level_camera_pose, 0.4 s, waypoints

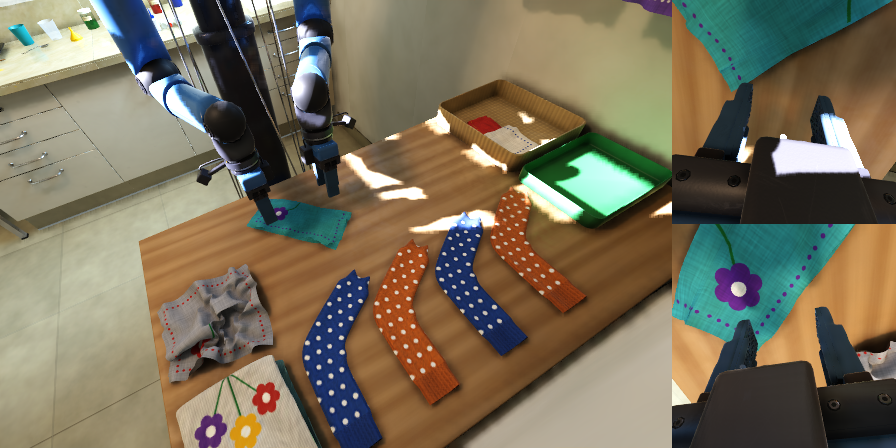R -210 540 494, 12 98 -15, 46 -19 -87, 54. L -66 539 568, 6 98 -19, -46 19 87, 54. Base. Camera 601, -7 77 63, 100 8 0
R447635373512598485546481413054 L483635392506598481454519587054 B500500500

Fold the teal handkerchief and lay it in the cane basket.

R454636366508600501581494442054 L474636393502600492419507558054
